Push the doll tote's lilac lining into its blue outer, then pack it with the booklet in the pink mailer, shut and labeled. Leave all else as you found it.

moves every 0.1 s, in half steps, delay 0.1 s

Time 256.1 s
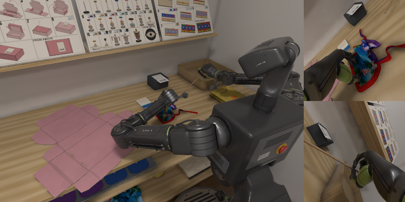C535 R587647543487563577432438539000t520536607i521552608m507545563r490542556l478542551e681617471 L518677468500600501541501409039t515481624i524427626m506426625r490460566l478461560e474642390

Lt500495500i500507500m500506500
Lt500495500i500507500m500505500
Lt500495500i500507500m500505500
Lt500495500i500507500m500505500
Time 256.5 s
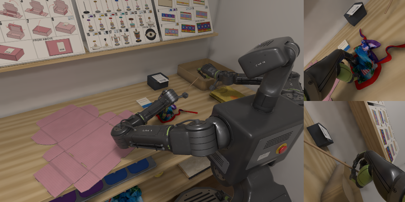C535 R587647543487563577432438539000t520536607i521552608m507545563r490542556l478542551e681617471 L518677468500600501541501409025t515474625i524436626m506433625r490460566l478461560e474642391

Lt500495500i500507499m500505500
Lt500495500i500508499m500505500
Lt500494500i500507500m500505500
Lt500494500i500505500m500505500
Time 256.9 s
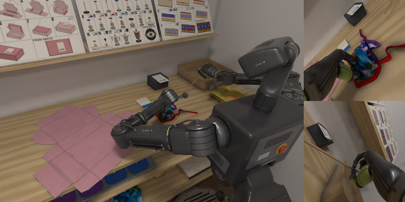C535 R587647543487563577432438539000t520536607i521552608m507545563r490542556l478542551e681617471 L518677468500600501541501409011t515469625i524445626m506441625r490460566l478461560e475642391

Lt500494500i499507499m500505500
Lt501493499m500505500
Lt501493499m500505500
Lt501497499m500505500
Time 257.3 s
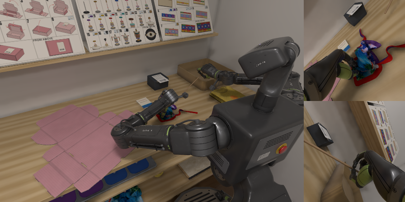C535 R587647543487563577432438539000t520536607i521552608m507545563r490542556l478542551e681617471 L518677468500600501541501409001t514464625i524450625m506446625r490460566l478461560e475642391

Lm500505500
Lt501496499
L500506497499500498500t502480493i497508497m499507496r500500499l501500499
Lt505464484i495515493m498513491r500500497l501500497
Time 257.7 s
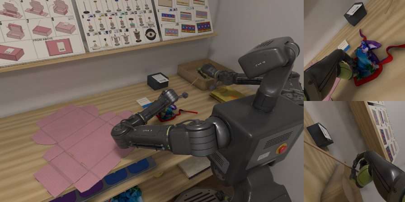C535 R587647543487563577432438539000t520536607i521552608m507545563r490542556l478542551e681617471 L518677468500600501541501409000t514465625i524451625m506450626r490460566l478461560e475642391

Lt507454473i493521488m498519486
Lr500500497l500500497
Lm497519487r500500497l500500498
Lt507456474l500500498
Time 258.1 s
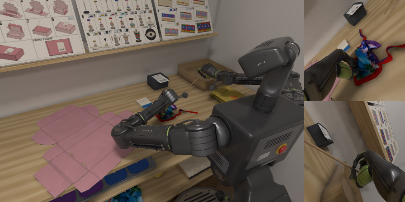C535 R587647543487563577432438539000t520536607i521552608m507545563r490542556l478542551e681617471 L518677468500600500541500409000t514463625i524451625m506450625r490460563l479461557e475642391

Li493522489r500500497l501499498
Ll501499498
Lr500499497l500499498
Ll500500498
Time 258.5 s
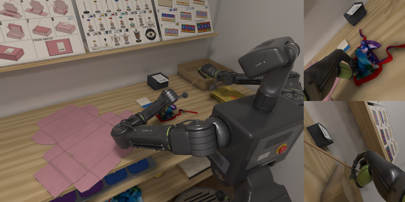C535 R587647543487563577432438539000t520536607i521552608m507545563r490542556l478542551e681617471 L518677468500600501541500409000t514463624i524451625m506450625r491460559l479459553e475642391

Ll500499498
Lr499499499
Lr499499499l500499499
Lr499499499
Lr500499499
hold
Lr500499499
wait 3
L500498497497500503500
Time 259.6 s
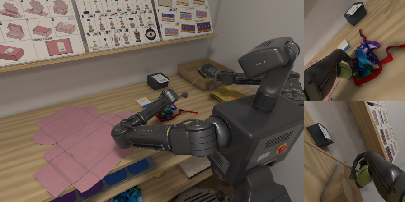C535 R587647543487563577432438539000t520536607i521552608m507545563r490542556l478542551e681617471 L518677468500600501541500409000t514463624i523451625m506450625r490457556l478458551e475642391

L503490497497500505500
L507478499496500508500
L510466502496500511500
L511460504495500512500
